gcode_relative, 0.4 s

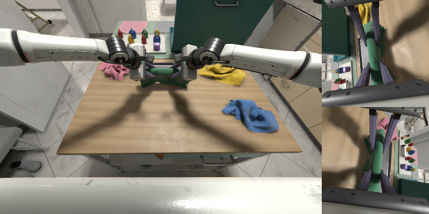R 633 -57 912, 54 39 -74, 81 -2 58, 32. L 633 36 911, 53 -39 -75, -81 2 -58, 33. Base. Head 0 55. Camera 142 0 1310, 57 0 -82, 0 -100 0

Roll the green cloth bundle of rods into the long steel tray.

T1 G91 G1 X75.8 Y11.9 Z5.5 A-0.4 B-3.9 C0.7 S23.2
T2 G91 G1 X75.1 Y12.0 Z5.6 A-0.7 B-3.3 C0.6 S23.8
